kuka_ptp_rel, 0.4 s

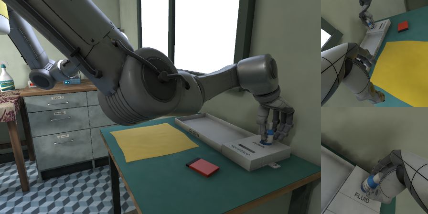R joints 36 13 -21 64 10 -57 29, 783 -210 63, 3 3 -100, 100 -2 2, 28, tips 15 27 134, 25 72 135, 6 70 135, -11 67 131. L joints 11 30 -30 127 31 -80 6, 506 144 139, 0 0 -100, -73 69 0, 77, tips 11 -5 134, 25 -97 135, 6 -98 135, -11 -98 131. Torso joints 856. Base. Camera 226 -582 320, 43 86 -28, 90 -44 0

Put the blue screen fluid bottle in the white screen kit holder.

R: PTP_REL {A1 -0.02, A2 0.01, A3 0.00, A4 0.05, A5 -0.01, A6 -0.02, A7 0.01}
R: GRIP(51.4)
R: SET_thumb({thumb_x -2.7, thumb_y -12.7, thumb_z 0.0})
R: SET_index({index_x 0.0, index_y 12.5, index_z 0.0})
R: SET_middle({middle_x 0.0, middle_y 14.1, middle_z 0.0})
R: SET_ring({ring_x 0.0, ring_y 15.2, ring_z 0.0})
L: GRIP(77.0)
